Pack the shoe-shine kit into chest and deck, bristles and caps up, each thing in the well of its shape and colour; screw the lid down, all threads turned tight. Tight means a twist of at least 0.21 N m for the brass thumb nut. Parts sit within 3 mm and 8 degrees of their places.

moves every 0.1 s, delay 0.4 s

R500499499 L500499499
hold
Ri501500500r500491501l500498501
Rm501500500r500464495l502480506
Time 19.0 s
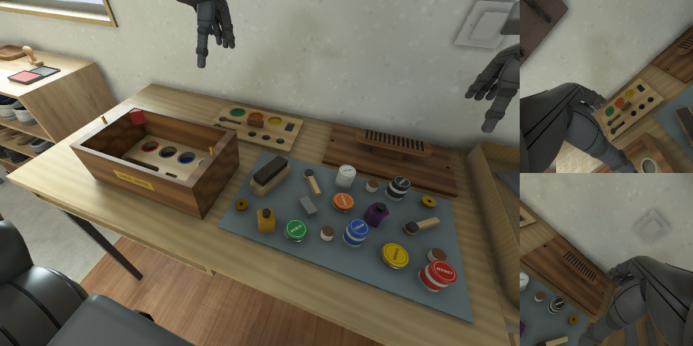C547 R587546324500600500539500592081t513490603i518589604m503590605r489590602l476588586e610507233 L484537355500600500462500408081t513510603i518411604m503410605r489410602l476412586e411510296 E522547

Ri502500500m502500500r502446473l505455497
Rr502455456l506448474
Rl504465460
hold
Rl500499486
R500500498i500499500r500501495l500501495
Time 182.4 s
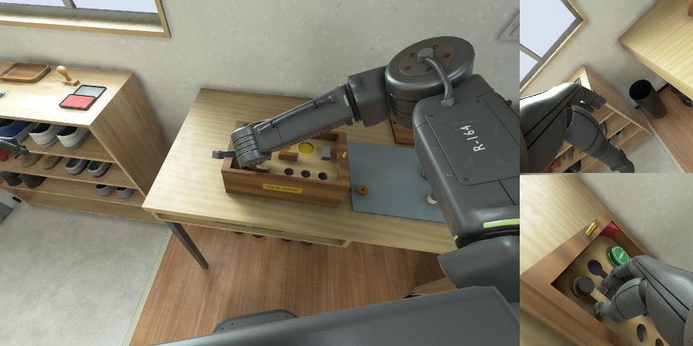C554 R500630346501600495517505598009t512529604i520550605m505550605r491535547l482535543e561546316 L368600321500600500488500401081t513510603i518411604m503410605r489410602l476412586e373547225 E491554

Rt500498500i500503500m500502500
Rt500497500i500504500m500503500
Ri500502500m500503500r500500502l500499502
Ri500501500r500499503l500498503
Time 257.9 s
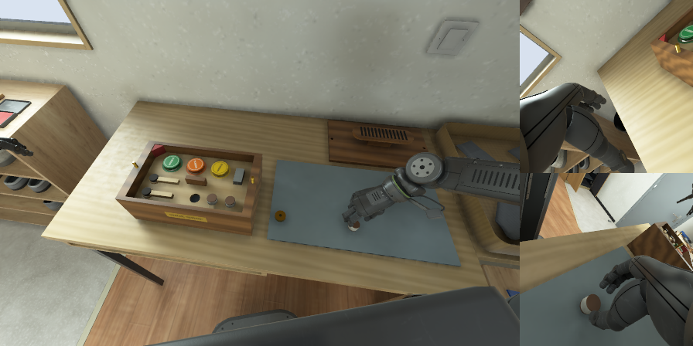C554 R568641309500600500402500481035t513516604i519563606m505563605r492534555l482533550e626555267 L368600321500600500488500401081t513510603i518411604m503410605r489410602l476412586e373547225 E491554

R500505499
R500511499t500503500i500496499m500497500
R500518500i500497499m500499500l501500500
R500520500t500507499i500495499m500497499r500500499l501500499
R501515499t499500500i500501500m501500500r500499500l501500500
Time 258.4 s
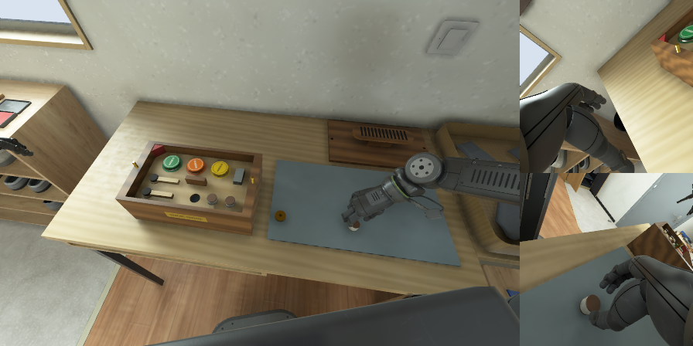C554 R568641309500600500402500481035t513516604i519563606m505563605r492534555l482533550e625555268 L368600321500600500488500401081t513510603i518411604m503410605r489410602l476412586e373547225 E491554

R501509499t500503499i500499500m500497499r500500499
Rt500499501m500499501r500500501l500500501
Rt500502500m500499500
Rt500506499i500497499m500498499r500500499l500500499
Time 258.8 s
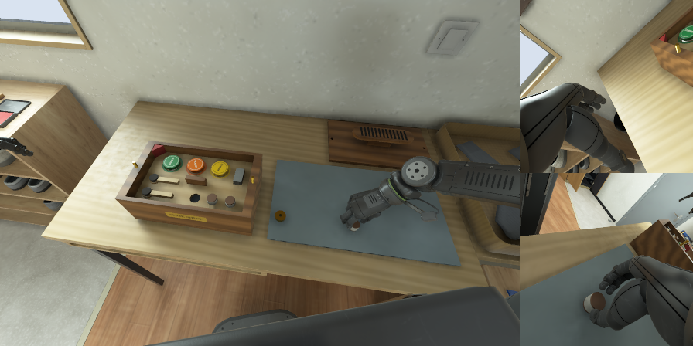C554 R568646309500600500402500481027t513520604i519559605m505561605r492534555l482533549e624557270 L368600321500600500488500401081t513510603i518411604m503410605r489410602l476412586e373547225 E491554

Rt500503500i500497500m500496500r500499500l500500501
Rt500503500m500496500r500499500
Rt500497501i500502501m500497501r500500501l500500501
Rt500501500i500501500m500501500
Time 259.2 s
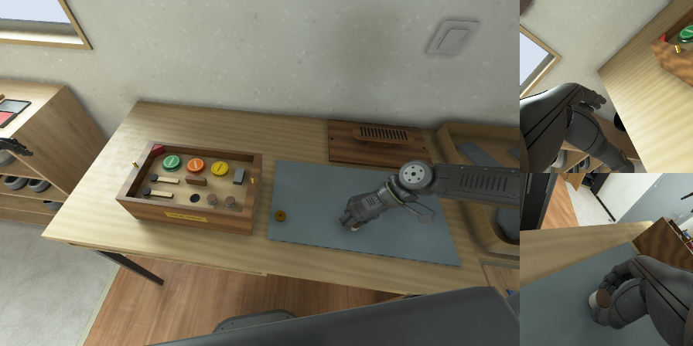C554 R568648309500600500402500481026t513521604i519558605m505560605r492534556l482533550e624557271 L368600321500600500488500401081t513510603i518411604m503410605r489410602l476412586e373547225 E491554

Rt501505499i500499500m500499500r500501499l500500499
Rt501510497i500495499m500496498r500500497l500500498
Rt500506499i500497500m500497499l501500498
Rt500505499m500497499l501500498
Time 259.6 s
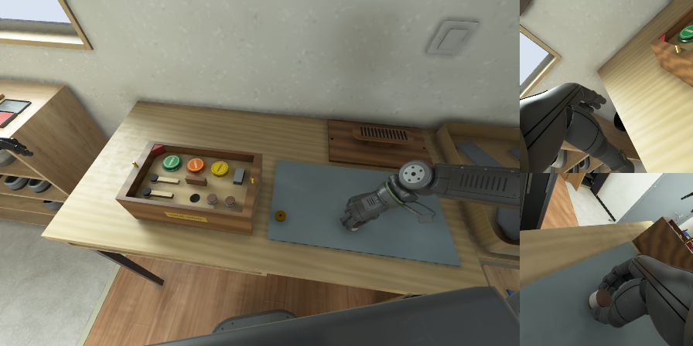C554 R568648309500600500402500481023t513521605i520558605m505556605r492533556l482533550e624557271 L368600321500600500488500401081t513510603i518411604m503410605r489410602l476412586e373547225 E491554

Rt500506499i499497499m500497499r500500498l501500498
Rt500508498i499496499m500495499r500500498
Rr500500498l500500498
Ri500496499r500500498l500500498
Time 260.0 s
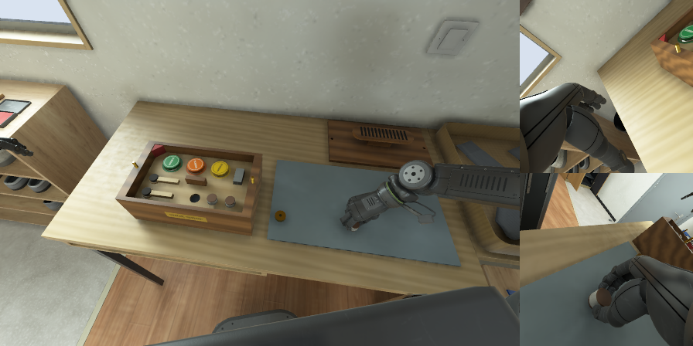C554 R568648309500600500402500481021t513524604i520557605m505557605r492534553l482533549e624557271 L368600321500600500488500401081t513510603i518411604m503410605r489410602l476412586e373547225 E491554

Rt501508498r500500498
R499498499t501509498i500495499r500500498l500500498
R495489500r500501498
R489479500500502500500l500501498
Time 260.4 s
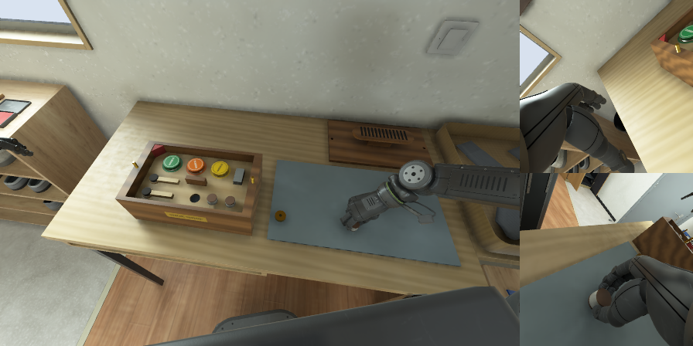C554 R568648309500600500402500481020t513524604i519557605m505556605r492533551l483533547e624557271 L368600321500600500488500401081t513510603i518411604m503410605r489410602l476412586e373547225 E491554

R474472502500506500500t501510498m500495498
R459469504500510500500r500501499e497492509
R445469505500513500500t501510497l500501499e492491519
R438469506500514501500e487491527
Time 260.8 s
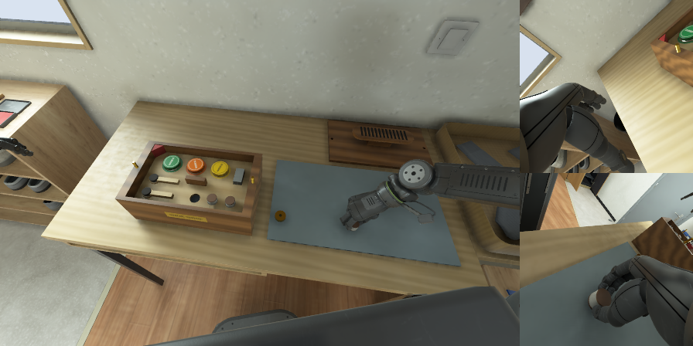C554 R567646310500600500402500481020t513524604i520556605m505556605r492534549l482533544e624557271 L368600321500600500488500401081t513510603i518411604m503410605r489410602l476412586e373547225 E491554

R434469506500515501500t501511497i499495499m499494498r499501499
R433470505500516501500
R433470505500516501500
R433470505500516501500r500501500
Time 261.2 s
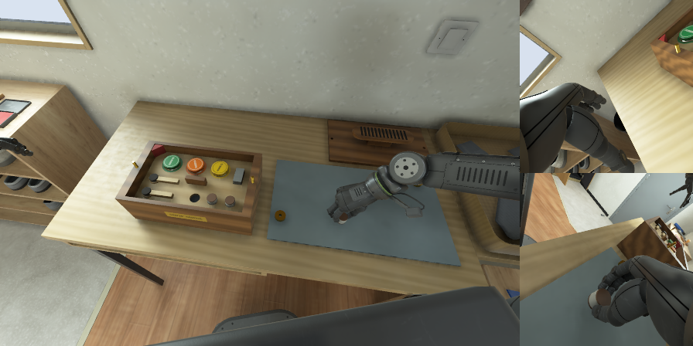C554 R555637311501600500400501491020t513524604i520557605m506556605r492535548l482534543e624555272 L368600321500600500488500401081t513510603i518411604m503410605r489410602l476412586e373547225 E491554

R433470505501516501500
R432470505501516501500e458491545
R432471505501516501500
R431473506500517501500
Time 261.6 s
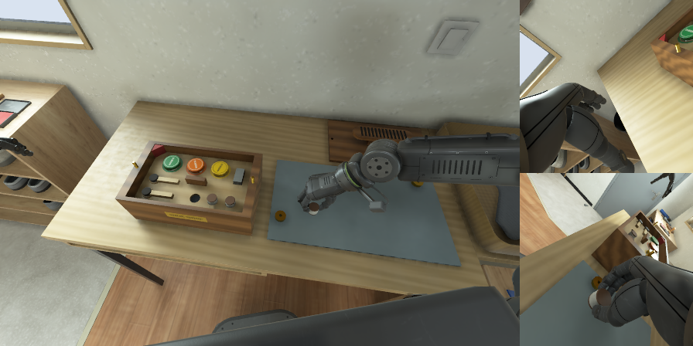C554 R532627314501600500400501510020t513524604i520557605m505556605r491536547l482535543e616551286 L368600321500600500488500401081t513510603i518411604m503410605r489410602l476412586e373547225 E491554

R430479506500517502500
R429486506501517502500
R428495507501517501500e434515535
R427501507501518501500e428517531 Le500500502
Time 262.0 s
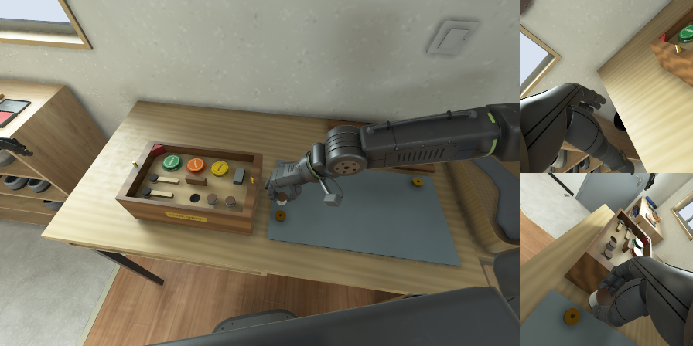C554 R512618316501600500403501526020t513524604i520557605m505556605r492536547l482535543e603548299 L368600321500600500488500401081t513510603i518411604m503410605r489410602l476412586e373547225 E491554

R427505507501518501500e424520525
R428509506501518501500e423522518
R433514505501516501500e427524511
R441519504500515501500e434523505
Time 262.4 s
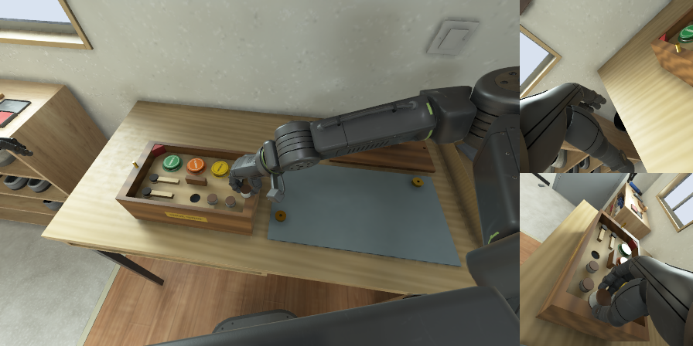C554 R490616318501600500409501542020t513524604i520557605m505556605r492536547l482535543e583552311 L368600321500600500488500401081t513510603i518411604m503410605r489410602l476412586e373547225 E491554

R456524503501511501500
R471525502501508501500
R486520501
R495512500
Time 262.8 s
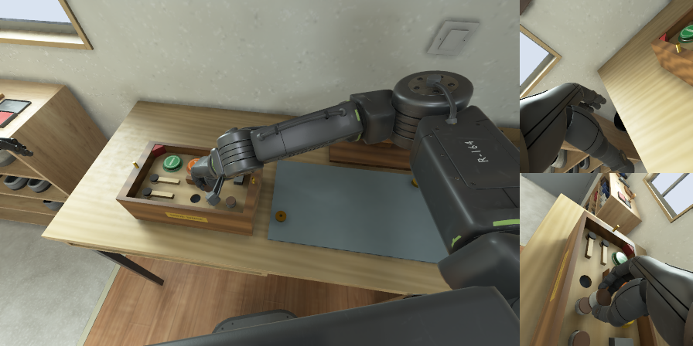C554 R471619320501600500417501556020t513524604i520557605m505556605r492536547l482535543e566556315 L368600321500600500488500401081t513510603i518411604m503410605r489410602l476412586e374547225 E491554

hold
hold
hold
hold
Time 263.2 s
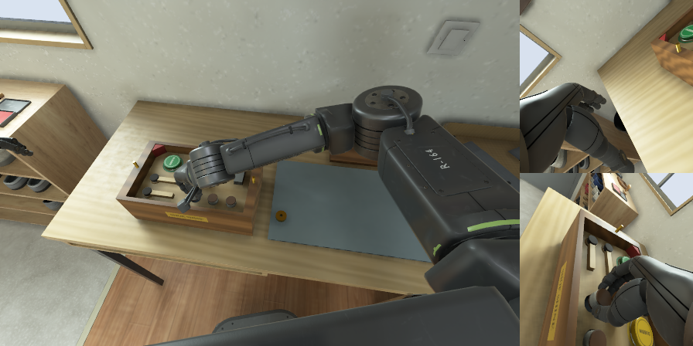C554 R461626321500600500422500563020t513524604i520557605m505556605r492536547l482535543e553563315 L368600321500600500488500401081t513510603i518411604m503410605r489410602l476412586e374547225 E491554

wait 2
R502499500
Rt500510497i499494498
R502499499
R502499499
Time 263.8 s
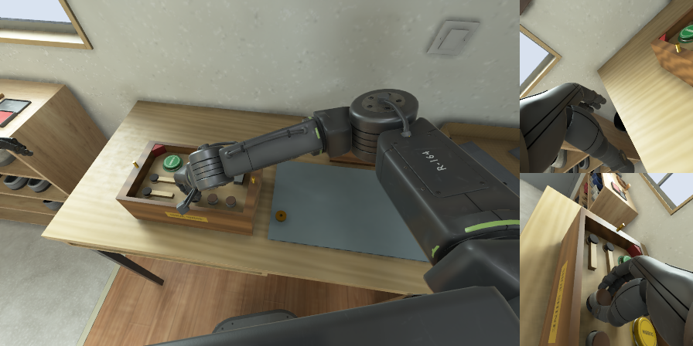C554 R461626321500600500422500563020t513524604i520557605m505556605r492536547l482535543e553564315 L368600321500600500488500401081t513510603i518411604m503410605r489410602l476412586e373547225 E491554

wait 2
R501500499
R502503499
R502505499
R502506499
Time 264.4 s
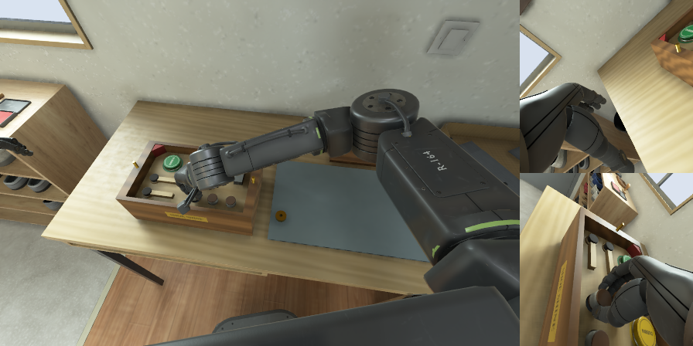C554 R461626321500600500422500563020t512524604i520556605m505555605r492536547l482535543e553564315 L368600321500600500488500401081t513510603i518411604m503410605r489410602l476412586e373547225 E491554

R501507499
R501507499
R501506499
hold
hold
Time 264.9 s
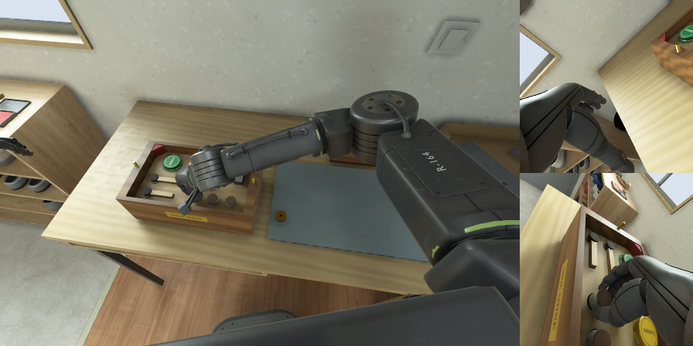C554 R461627321500600500422500563020t512524604i520556605m505555605r492536547l482535543e553565315 L368600321500600500488500401081t513510603i518411604m503410605r489410602l476412586e373547225 E491554

hold
hold
Rt500505499i500497500m500497499
Rt500499500i500499500m500499500
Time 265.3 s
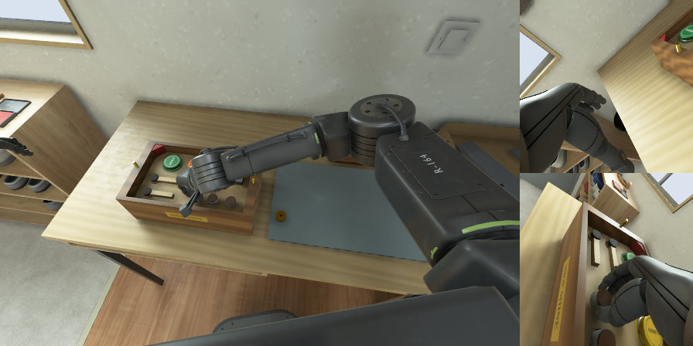C554 R461629321500600500422500563020t512524604i520556605m505556605r492536547l482535543e553566314 L368600321500600500488500401081t513510603i518411604m503410605r489410602l476412586e374547225 E491554

Ri500501500m500501500
Rt500498500i500502500m500502500
Rt500498500i500503500m500502500
Rt500497500i500503500m500503500
Rt500495500i500504500m500504500r500498502l500500502
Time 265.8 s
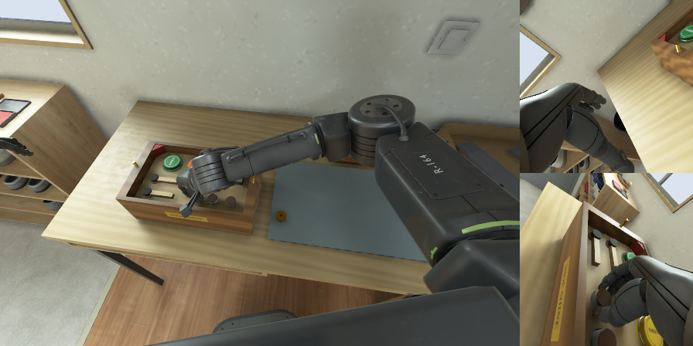C554 R461630321500600500422500563021t512523604i520557605m505556605r492536547l482535543e553566315 L368600321500600500488500401081t513510603i518411604m503410605r489410602l476412586e374547225 E491554

Ri500502500m500504500r500498503l500499502
Rr500498505l501498505
Ri500501500r500500504l500499503
Rr500500503
Rl500500501
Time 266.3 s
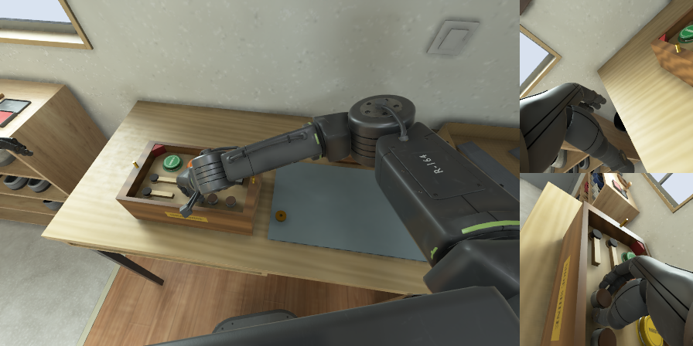C554 R461630321500600500422500563030t512519604i520561605m505560605r492535548l482535543e553566315 L368600321500600500488500401081t513510603i518411604m503410605r489410602l476412586e373547225 E491554

Rr500500502l500500501
hold
Rr500500502l500500501
Rt501500500l501500501
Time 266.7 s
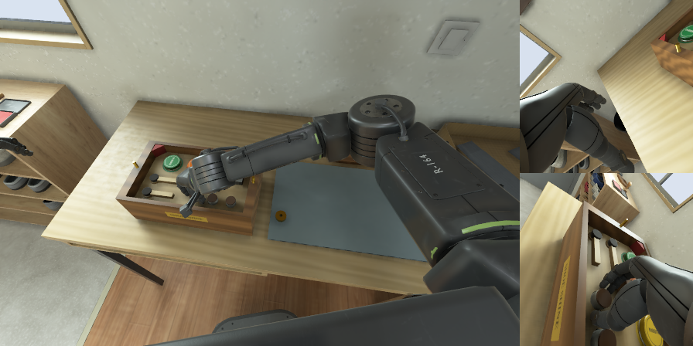C554 R461630321500600500422500563033t512517604i520562605m505562605r492534554l481533548e553566315 L368600321500600500488500401081t513510603i518411604m503410605r489410602l476412586e373547225 E491554

Rl501500501
R501492499t501499500l501500501
R501479499t500499500l500500501
R506468501500501500500t500494500i500506500m500506500e505480504
R515462505500503500500t500489500i500511500m500511500e515473505
R530464511500505500500t500484500i500516500m500516500
R546471519500509500500
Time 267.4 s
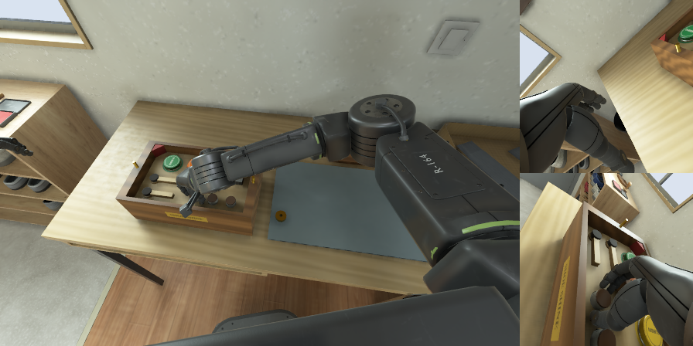C554 R461629321500600500422500563034t513516604i520562605m505562605r492534555l482533549e553566315 L368600321500600500488500401081t513510603i518411604m503410605r489410602l476412586e373547225 E491554

R559478525499511500500
R566482529499513500500
R570486530499514500500e558486488
R571490530500514500500
